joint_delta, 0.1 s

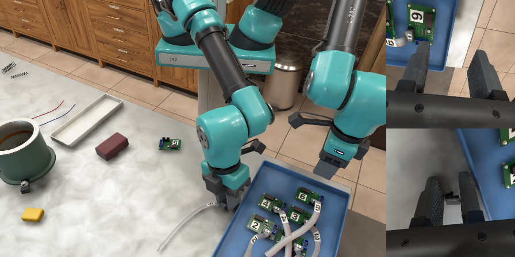R joints -24 76 52 -17 50 -112, 797 107 817, 14 17 -97, 55 81 22, 22. L joints 2 48 79 -18 55 78, 720 314 889, -3 -9 -100, -93 36 -1, 48. Camera 1184 95 1395, -72 -13 -68, -16 99 -1

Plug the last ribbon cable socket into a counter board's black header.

R500499502500499500485
